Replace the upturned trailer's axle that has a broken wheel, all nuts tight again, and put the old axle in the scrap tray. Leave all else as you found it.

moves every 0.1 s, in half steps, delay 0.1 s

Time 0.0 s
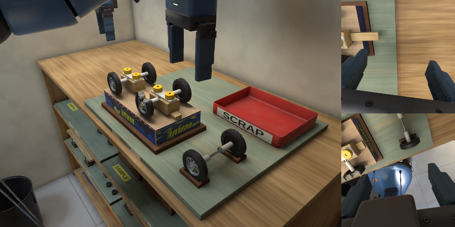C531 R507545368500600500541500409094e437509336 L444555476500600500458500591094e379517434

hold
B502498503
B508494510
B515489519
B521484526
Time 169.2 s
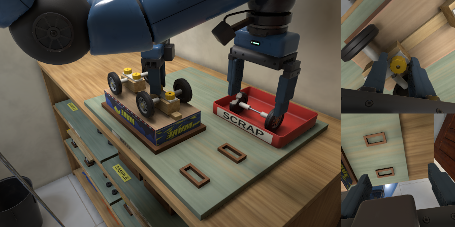C531 R538559359500600500560500420094e463514333 L489576412500600500503500600035e409511408

L500498500501392498500
L498500499498392499500
L500500500498392499500
L500500500500392500500
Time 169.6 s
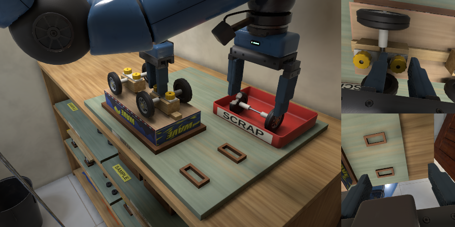C531 R538559359500600500560500420094e463514333 L489576412500600500429500570035e409512408

L500498500500392500500
L500498500500392500500
L500500500500392500500
L498500499501392498500
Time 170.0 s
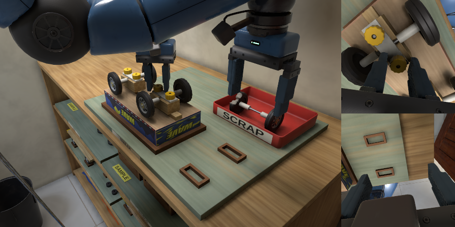C531 R538559359500600500560500420094e463514333 L489576412500600501400500495035e410511408

L498500499501392498500
L500500500498394499500
L500498500498392499500
L500498500500392500500
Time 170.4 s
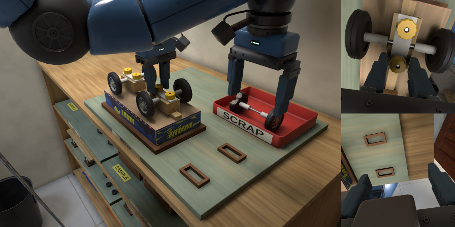C531 R538559359500600500560500420094e463514333 L489576412500600500435500424035e409511408

L500500500500400500500
L500500500501438498500
L498500499500478500500
hold
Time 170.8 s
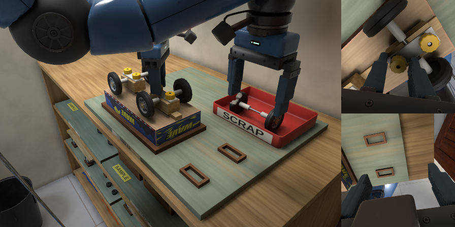C531 R538559359500600500560500420094e463514333 L489576412500600500479500402035e409511408

L500498500500500500486
hold
hold
hold
hold
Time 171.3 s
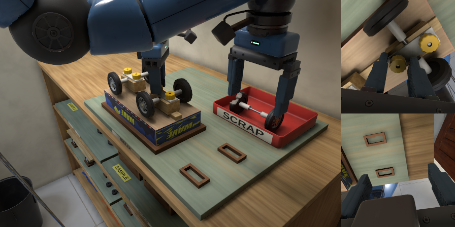C531 R538559359500600500560500420094e463514333 L489576412500600500479500402025e409511408

hold
hold
L500500500500502500494
hold
L500500500500500500500
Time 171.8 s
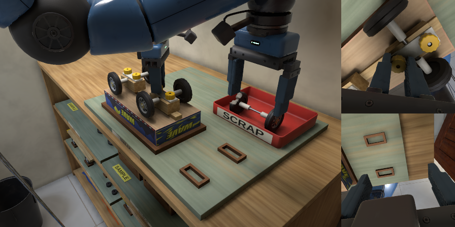C531 R538558359500600500560500420094e463514333 L489576412500600500478500402025e409511408

hold
L500500500500508500500
L500500500500546500500
L500500500500586500500
L500500500500604500500
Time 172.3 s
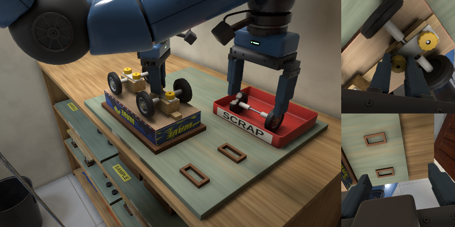C531 R538559359500600500560500420094e463514333 L489576412500600500455500411025e409511408

L500500500500606500500
L500500500500608500500
L500500500502608501500
L500500500502608501500
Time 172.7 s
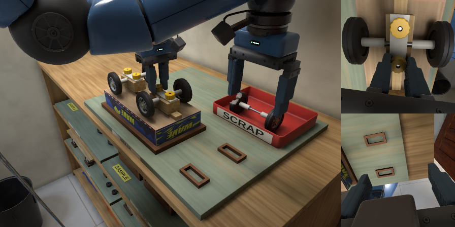C531 R538559359500600500560500420094e463514333 L489576412500600500404500471025e409511408

L500500500500608500500
L500500500500608500500
L500500500500608500500
L500500500502608501500
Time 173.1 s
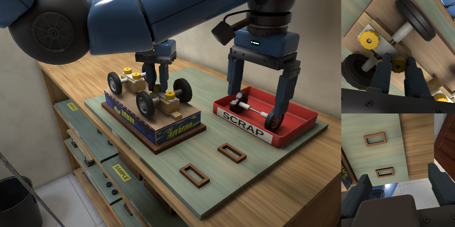C531 R538559359500600500560500420094e463514333 L489576412501600500414500551025e409512408

L500500500502608501500
L500500500502608501500
L500500500502608501500
L500500500502608501500
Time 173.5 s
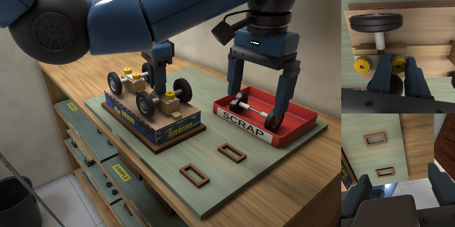C531 R538558359500600500560500420094e463514333 L489576412501600500478500598025e409512408

L500500500502608501500
L500500500502606501500
L500500500502608501500
L500500500502608501500
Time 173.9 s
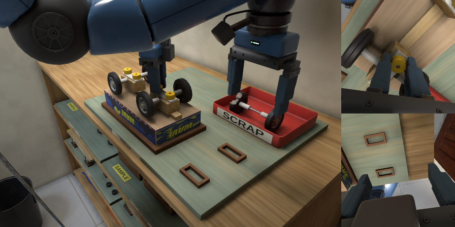C531 R538558359500600500560500420094e463514333 L489576412500600500556500583025e409511408

L500500500502608501500
L500500500502608501500
L500500500500608500500
L500500500500608500500
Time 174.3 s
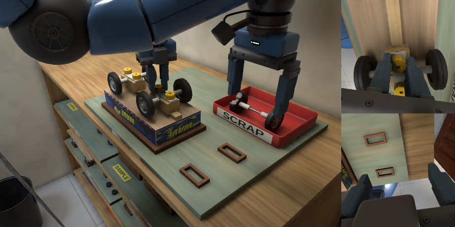C531 R538559359500600500560500420094e463514333 L489576412500600500599500515025e409511408

L500500500500608500500
L500500500500608500500
L500500500502608501500
L500500500502608501500
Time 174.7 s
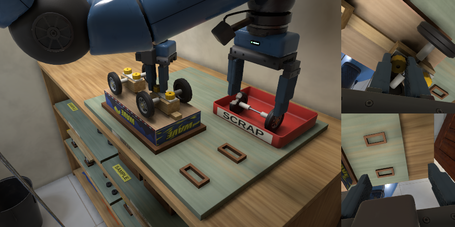C531 R538558359500600500560500420094e463514333 L489576412500600500578500437025e409511408

L500500500500600500510
L500500500500562500500
hold
L500500500500504500500
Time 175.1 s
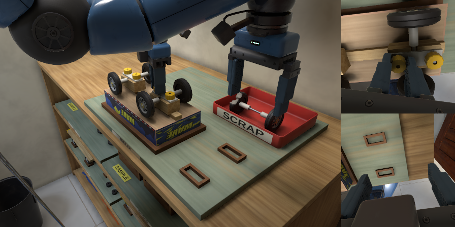C531 R538559359500600500560500420094e463514333 L489576412500600500531500405035e409511408

L498500499500492500500
L498498499500454500500
L500498500500414500500
L500500500500396500500
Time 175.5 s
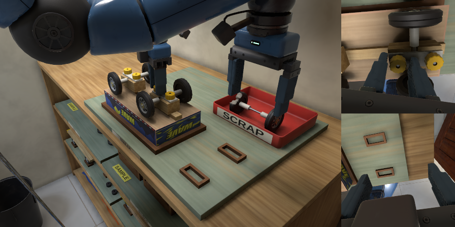C531 R538559359500600500560500420094e463514333 L489576412500600500552500415035e409511408

L500500500500392500500
L500500500500392500500
L500498500500392500500
L498498499500392500500
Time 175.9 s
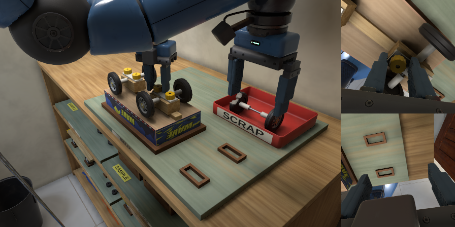C531 R538559359500600500560500420094e463514333 L489576412500600500598500480035e409511408

L498500499501392498500
L500500500500392500500
L500500500498392499500
L500500500500392500500
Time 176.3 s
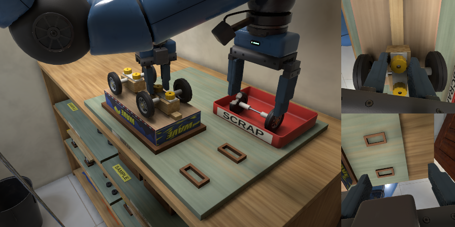C531 R538558359500600500560500420094e463514333 L489576412500600500581500558035e409511408

L497500501500392500500
L500498500501392498500
L500500500500392500500
L500498500498392499500
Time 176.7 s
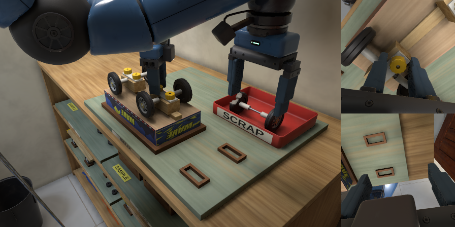C531 R538559359500600500560500420094e463514333 L489576412500600501513499599035e409511408

L500498500498392499500
L498500499500392500500
L500500500500392500500
L500500500500394500500
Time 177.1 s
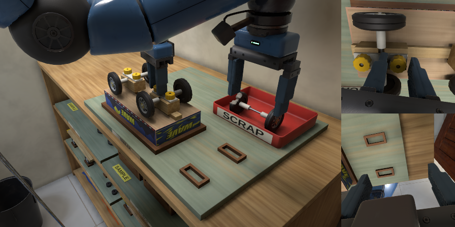C531 R538559359500600500560500420094e463514333 L489576412500600500436500577035e409511408

L500498500500394500500
L498498499501392498500
L500500500501392498500
L500500500498392499500
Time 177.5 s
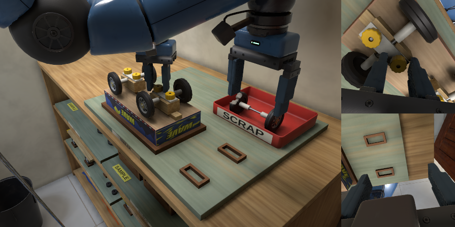C531 R538559359500600500560500420094e463514333 L489576412500600501400500506035e409511408

L500498500498392499500
L498500499500392500500
L498500499500392500500
L500500500500392500500
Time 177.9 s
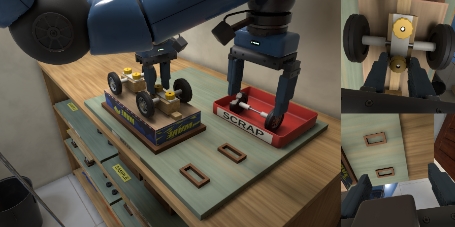C531 R538559359500600500560500420094e463514333 L489576412500600500428500430035e409511408

L500500500500400500500
L500498500501438498500
hold
L500500500500498500500
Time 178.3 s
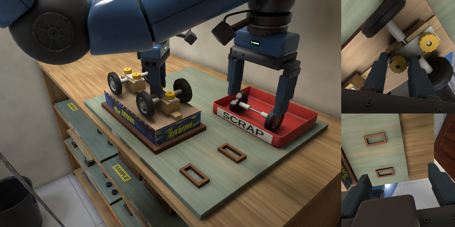C531 R538559359500600500560500420094e463514333 L489576412500600501478501402035e409512408

L500500500500500500486
hold
hold
hold
